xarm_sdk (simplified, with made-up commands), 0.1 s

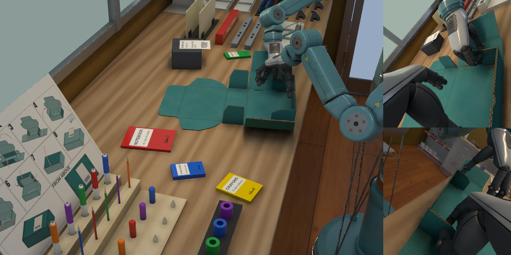R 432 -115 40, -17 1 -99, 1 100 1, 0, tips 18 36 106, 19 50 107, 6 45 63. L 447 25 93, -1 0 -100, -77 63 1, 96, tips 15 12 123, 21 -106 124, 5 -105 126. Base. Camera 471 1474 879, 14 -82 -55, -99 -17 1
right.set_servo_cartesian([432.3, -114.9, 40.2, 179.7, -9.8, 179.7])
right.set_gripper_position(0)
right.move_thumb(18.4, 36.0, 106.0)
right.move_index(19.5, 49.8, 107.2)
right.move_middle(6.4, 45.1, 62.9)
left.set_servo_cartesian([447.1, 24.8, 92.8, 179.5, -0.3, -129.4])
left.set_gripper_position(850)
left.move_thumb(15.2, 11.7, 122.8)
left.move_index(21.5, -105.8, 124.2)
left.move_middle(4.7, -104.8, 126.0)
base.move(0.0, 0.0, 0.0)

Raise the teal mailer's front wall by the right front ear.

right.set_servo_cartesian([431.5, -116.2, 36.3, 179.9, -9.8, 179.6])
right.move_thumb(18.4, 50.7, 98.4)
right.move_index(22.4, 37.1, 97.9)
right.move_middle(6.4, 45.2, 62.8)
left.set_servo_cartesian([432.7, 24.6, 98.8, 178.1, -0.3, -120.4])
left.move_thumb(15.9, 11.3, 123.5)
left.move_index(20.9, -106.7, 124.2)
left.move_middle(4.5, -105.6, 125.9)
base.move(0.1, 0.0, 0.0)
